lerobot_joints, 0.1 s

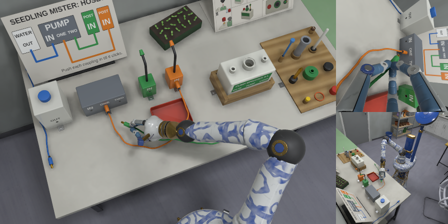R joints 68 53 65 122 -6 -3 3, 598 2 101, 67 45 -59, 73 -55 41, 0, tips 0 -10 147, 3 2 144, -8 6 148. Torso joints 460. Base. Camera 175 170 1242, 32 -25 -91, -58 -81 2
{"j1.pos": 67.7, "j2.pos": 52.5, "j3.pos": 64.9, "j4.pos": 121.7, "j5.pos": -6.1, "j6.pos": -2.6, "j7.pos": 3.0, "grip.pos": 0, "thumb_x.pos": 0.0, "thumb_y.pos": -9.8, "thumb_z.pos": 147.1, "index_x.pos": 3.0, "index_y.pos": 2.0, "index_z.pos": 144.3, "middle_x.pos": -8.2, "middle_y.pos": 6.5, "middle_z.pos": 147.6, "t1.pos": 460.3, "forward.pos": 0.0, "left.pos": 0.0, "turn_left.pos": 0.0}

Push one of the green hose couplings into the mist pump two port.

{"j1.pos": 61.3, "j2.pos": 49.5, "j3.pos": 59.8, "j4.pos": 124.5, "j5.pos": -0.3, "j6.pos": -16.0, "j7.pos": 6.9, "grip.pos": 0, "thumb_x.pos": 0.0, "thumb_y.pos": -2.4, "thumb_z.pos": 143.3, "index_x.pos": 0.7, "index_y.pos": -0.3, "index_z.pos": 142.7, "middle_x.pos": -0.3, "middle_y.pos": -0.2, "middle_z.pos": 142.7, "t1.pos": 460.3, "forward.pos": 0.2, "left.pos": -0.1, "turn_left.pos": 0.0}
